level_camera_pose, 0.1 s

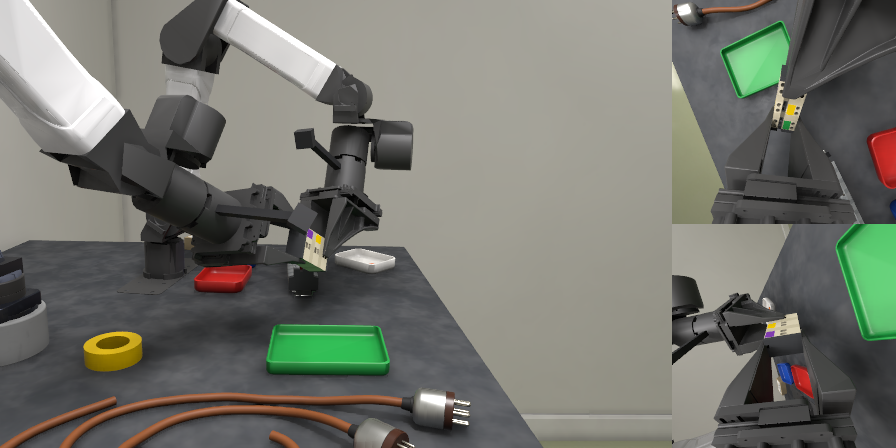R -41 153 617, 52 49 70, -10 85 -51, 39. L -19 167 653, -10 85 -52, -85 20 49, 24. Camera 264, 1 20 98, 100 -3 0
R490538404552549570490585449039 L495542413490585448415520549024

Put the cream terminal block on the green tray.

R490538405552548571490585449059 L495542413490585449415520549020
